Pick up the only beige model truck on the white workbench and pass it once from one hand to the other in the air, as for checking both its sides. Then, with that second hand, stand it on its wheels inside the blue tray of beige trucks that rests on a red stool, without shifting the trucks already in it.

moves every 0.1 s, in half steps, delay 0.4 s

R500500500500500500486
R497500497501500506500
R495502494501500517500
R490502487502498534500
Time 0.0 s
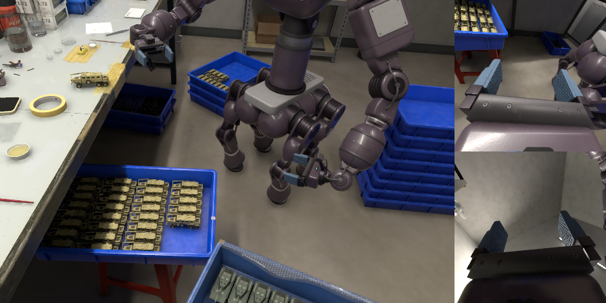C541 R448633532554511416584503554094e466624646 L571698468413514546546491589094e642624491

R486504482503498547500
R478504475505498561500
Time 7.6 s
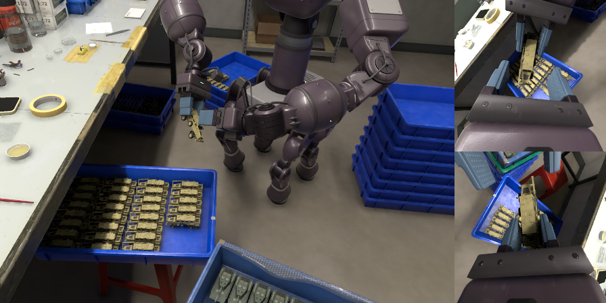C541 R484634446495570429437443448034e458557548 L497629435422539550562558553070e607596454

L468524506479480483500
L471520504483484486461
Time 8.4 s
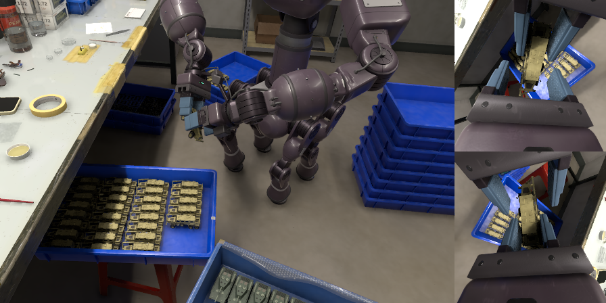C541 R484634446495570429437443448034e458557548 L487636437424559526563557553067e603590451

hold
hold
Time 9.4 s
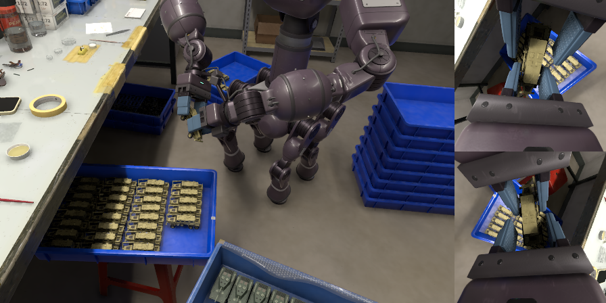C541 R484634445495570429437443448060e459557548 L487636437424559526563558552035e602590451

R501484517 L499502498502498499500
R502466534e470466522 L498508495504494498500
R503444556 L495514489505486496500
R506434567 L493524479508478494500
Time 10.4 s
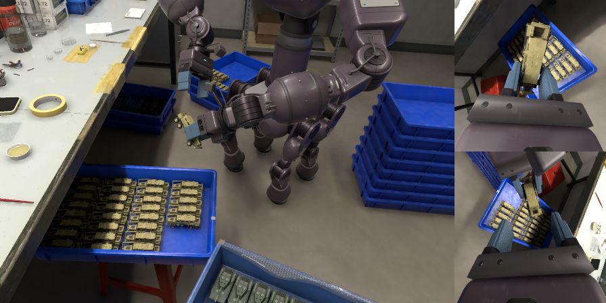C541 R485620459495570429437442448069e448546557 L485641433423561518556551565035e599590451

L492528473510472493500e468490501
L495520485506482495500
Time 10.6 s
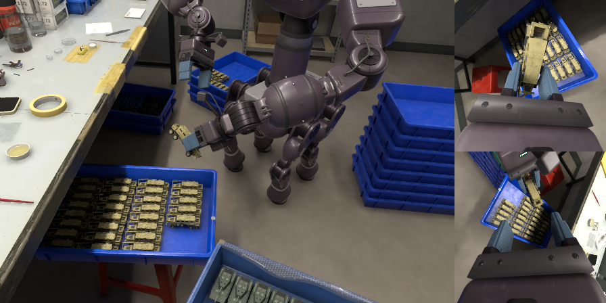C541 R486616463495570429437442448069e445543561 L483647428424564509545544578035e596590452

L498506490501490497500
hold
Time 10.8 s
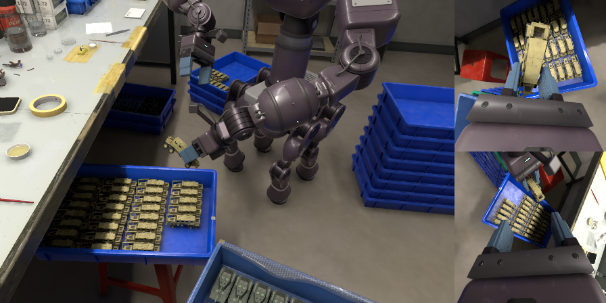C541 R486614465495570429437442448069e444542562 L482653423426567500532536588035e591590452

hold
hold
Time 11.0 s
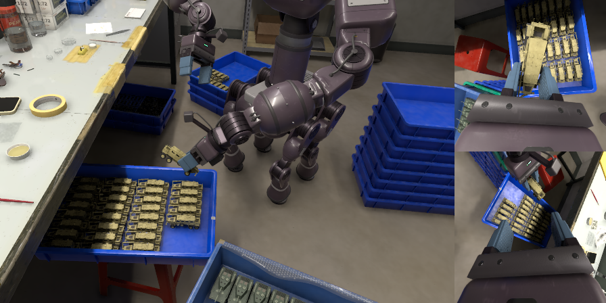C541 R486614465495570429437443448069e444542562 L481657420428569495523531592035e588590453

R500502500 L500502500
R500512500e491522500 L501514502502500499500e501514497
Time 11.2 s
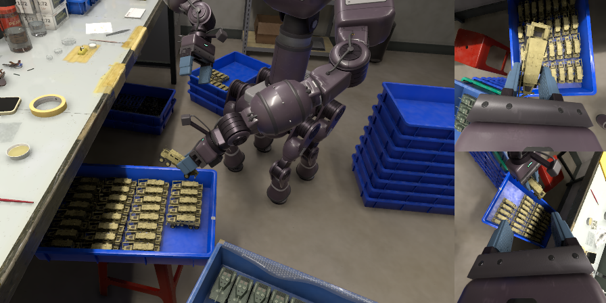C541 R486614465495570429437443448069e444542562 L481658419429570492520530593035e586589452

R500530500502500499500e477558502 L502534504504500498500e502528490
R498550501504500498500e464594503 L503554503e508544479
R497558499504500498500e459614501 L500560500502500499500e509550472
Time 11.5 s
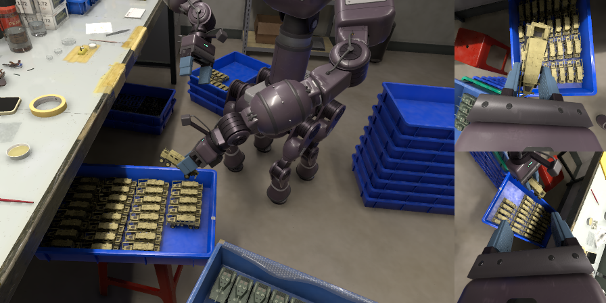C541 R486614465495570429437443448069e444542562 L481657419429570492519530593035e586589452

R500560500e461622500 L503562501502500499500e509556472
R503556501499500498500e466614498 L502556504e510556474
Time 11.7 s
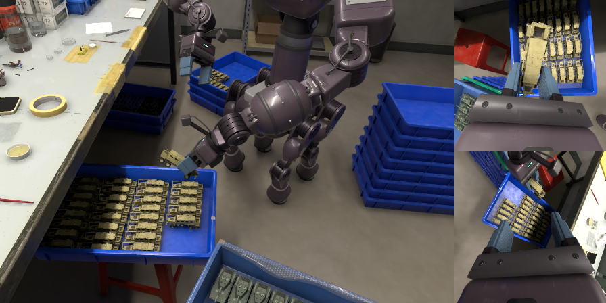C541 R486615465495570429437442448069e444543562 L481658419429570492519530593035e586589452

R500550500e470602496 L501548502e512552473
R499544498500500500500e471594493 L500542500500500500500e512552473
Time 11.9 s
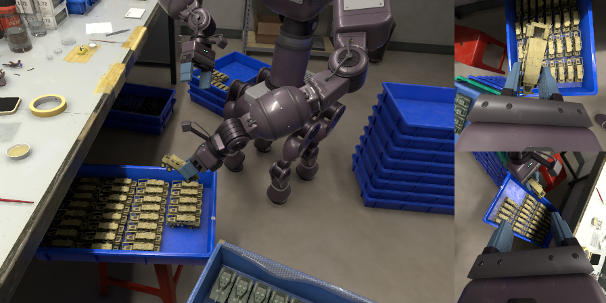C541 R486620465495571430437444447069e441553562 L481664420430571493520528594035e587594451

R500544500e474594492 L503542501e514556476
R500544500e477594493 L500542500e513558479
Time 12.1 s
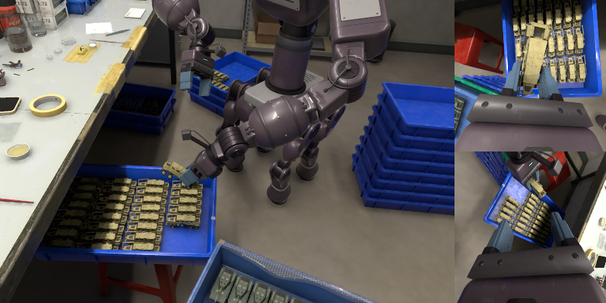C541 R486627465496572431436445446069e437565562 L482671420430572494520527594035e587600448

R500542500e479594492 L499540498e512560482
R502538499e481592491 L500538500e512562484
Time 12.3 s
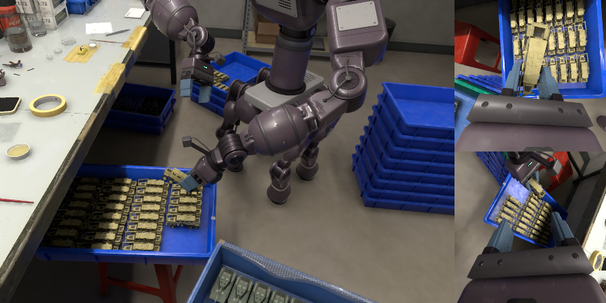C541 R486632465496572431436445446069e433576562 L482677420430572494520527594035e589606445

R500536500e483592492 L500538500e513562485
R500536500e486592493 L499534498e512562488
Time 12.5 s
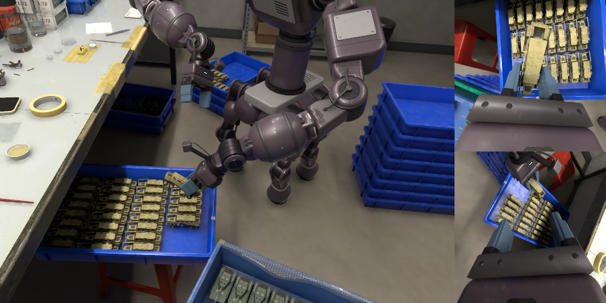C541 R486637465496572431436445446069e431586561 L482682421431572494520527594035e590612443

R500536500498500501500e490592493 L497532497499500503500e511562491
R499536498e495594494 L497532497e511566495
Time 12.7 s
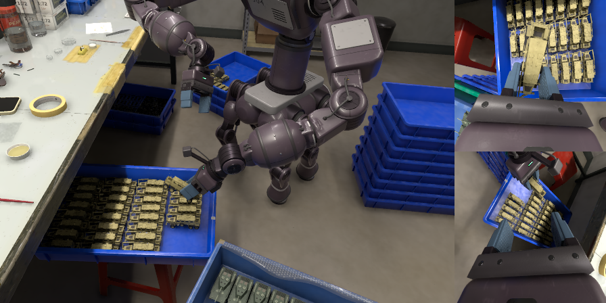C541 R486642465496572431436445446069e429596560 L482686420431572494520527594035e591618441

R499532498499500503500e500596496 L497530497497500503500e510566498
R499526498497500503500e503592497 L497522497e511562500
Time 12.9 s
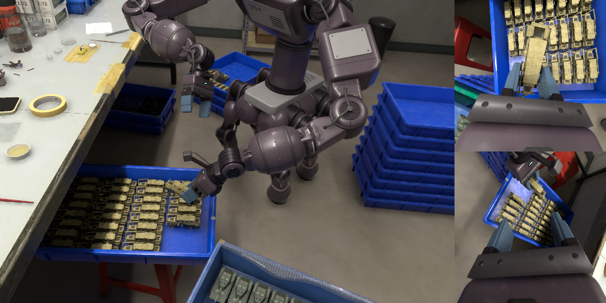C541 R486646465496572431436445446069e427605559 L482690421431572494520527594035e593624439

R500514500e506582495 L496510495e508552499
R497502499e509556500 L496498495498500501500e505534502
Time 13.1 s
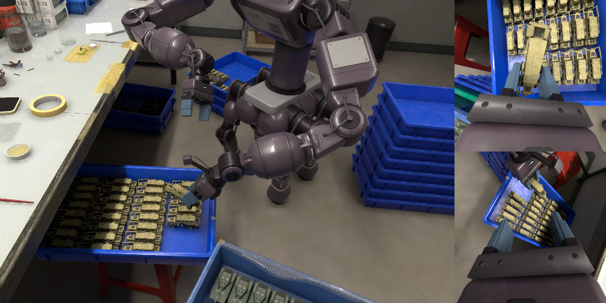C541 R486649465496572431436445446069e426615558 L482694420431572494520527594035e594630438

Re509526500 L497494497e502514504
R502496499498500501500
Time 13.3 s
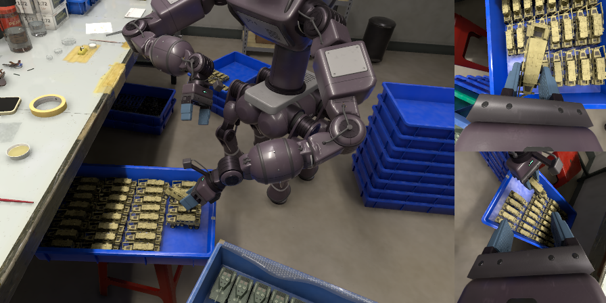C541 R486653465496572430436444446069e425625558 L481697420430571493520528594035e595637438

L501506502500500500500
hold
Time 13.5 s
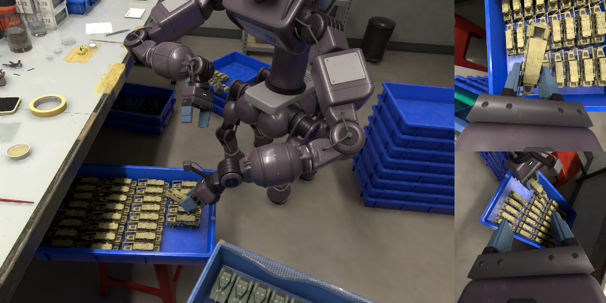C541 R486655465495571430437443447069e426633558 L481698420430571493519529594035e596643438

hold
Re491480495
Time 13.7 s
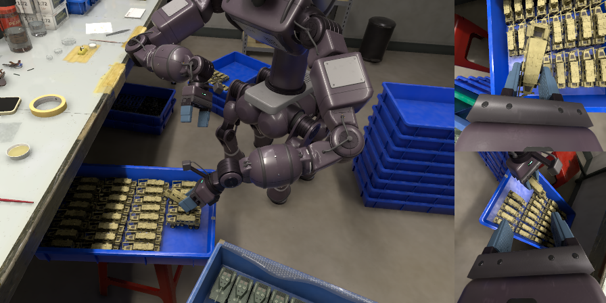C541 R485653465495570429437443447069e427636557 L481697419429570492519530594035e596645438

Re482456488
Re478442486
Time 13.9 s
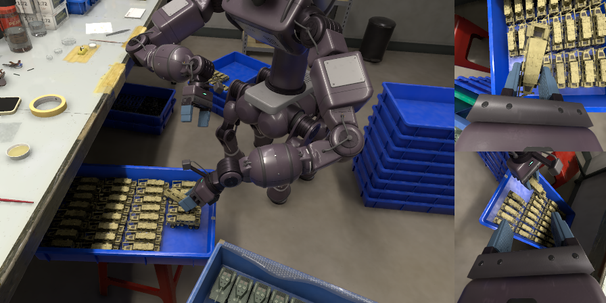C541 R485654465495570429437442448069e427637558 L481697419429570492519530594035e596645438

Re480442485
Re483442486
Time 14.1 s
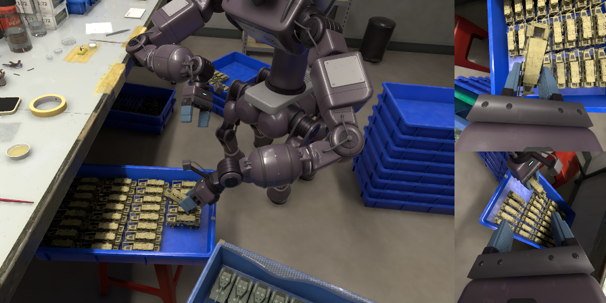C541 R486654465495570429437442448069e427637558 L481697419429570492519530593035e596645438

R500504500 L500502500
hold
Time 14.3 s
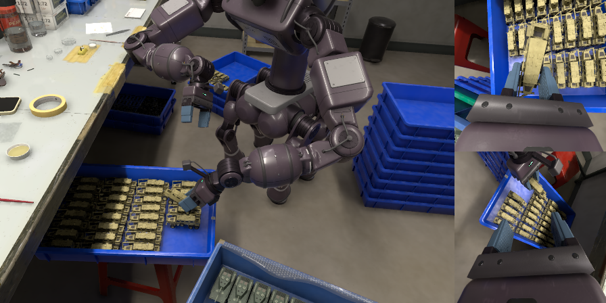C541 R486654465495570429437442448069e425633557 L481697419429570492519530593035e596645438

hold
hold
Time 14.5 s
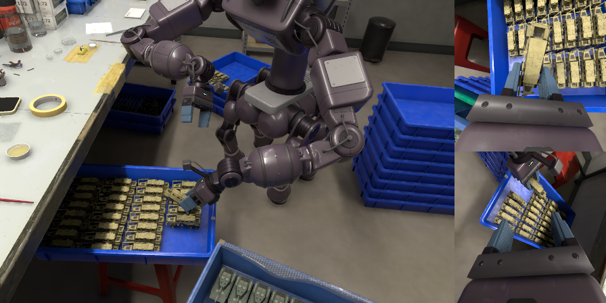C541 R486654465495570429437442448069e423628556 L481697419429570492519530593035e596645438

hold
R511492495 L499504492503490497500
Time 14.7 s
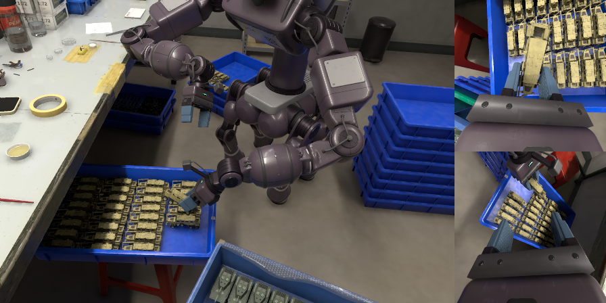C541 R486654465495570429437442448069e424628556 L481698419429570492519530594035e596645438

R524480489 L498510481508480494500
R538466483 L497518473515466489500
R546462480 L499524468520456487500
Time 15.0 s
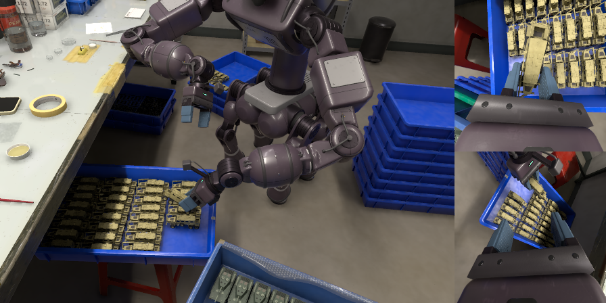C541 R486654465495570429437442447069e424629556 L481697419429570492519530594035e596645438

R545462478 L499530468523444483500
R539470480e523482459 L501536469526436480500
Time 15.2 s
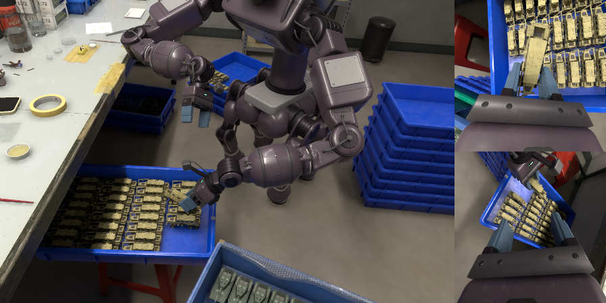C541 R486654465495570429437443447069e424629555 L481697419430571491517529594035e596645439

R527476488 L503540477527432477500
R516486493 L503540483530432478500
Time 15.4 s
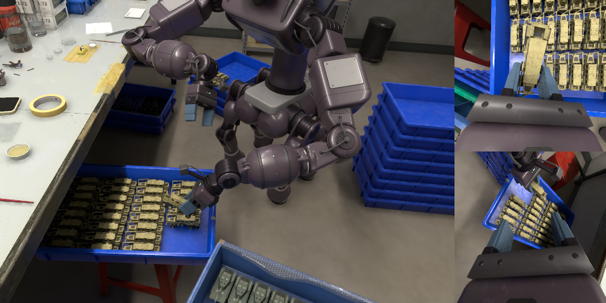C541 R490651463495570429437443447069e426628551 L480699416434574487508524597035e594647440

R509494496 L505540491526438480500
L504536494520448482500
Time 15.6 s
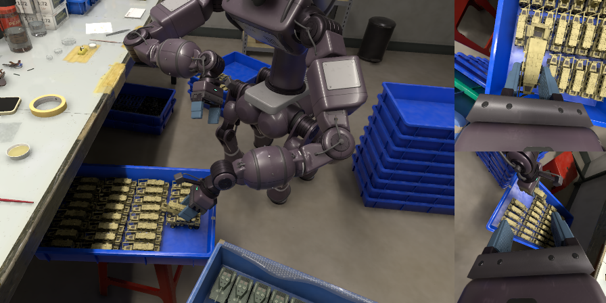C541 R495647461495570429437442447069e429626546 L480702412441579482491516598035e590650442

L504536498514464487500
L502536499508480494500
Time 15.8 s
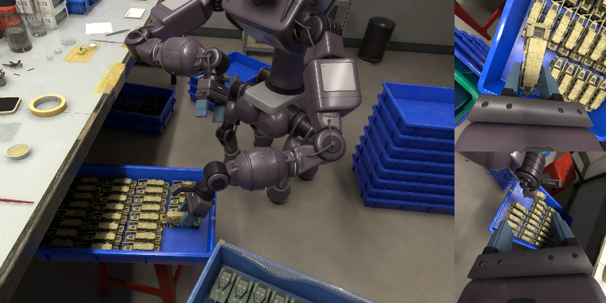C541 R498644459495570429437442447069e431624543 L480706410453585477468508594035e584654444

L502528499504492498500
L500514500
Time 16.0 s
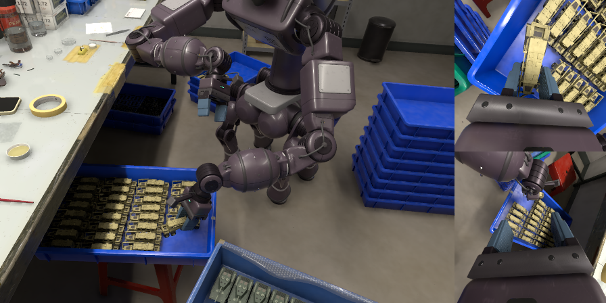C541 R499643459495570429437443447069e432624541 L481710408465590476448502585035e579656446

L500504500500500500500
hold
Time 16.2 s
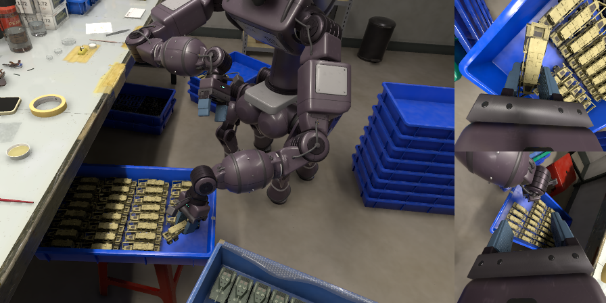C541 R499643459495570429437442447069e432624541 L481714408473593477436500577035e574657448

hold
hold
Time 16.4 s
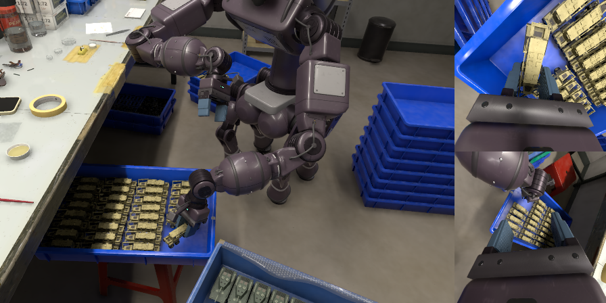C541 R499643459495570429437443447069e432624542 L482717408474594477433500574035e573658449

L500514500
L500530500
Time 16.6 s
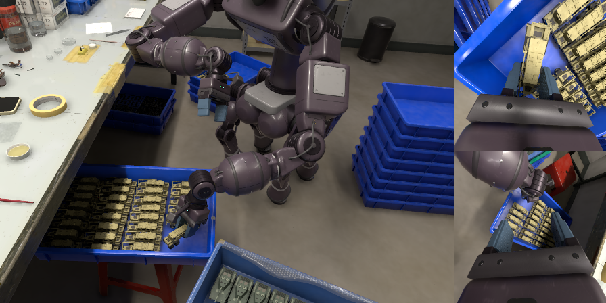C541 R499643459495570429437442447069e432624542 L481718408474594477433500574035e573658449

L500546500
L499550498
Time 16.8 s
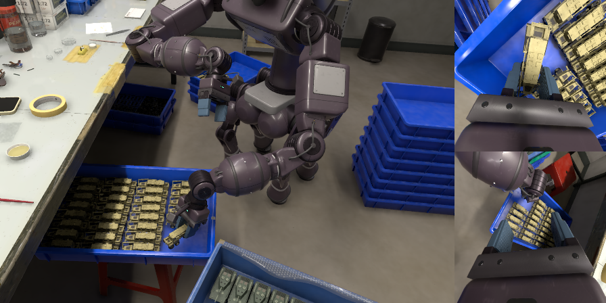C541 R499643459495570429437442447069e432624542 L481718408474594477433500574035e573658449

L500544500
L500534500
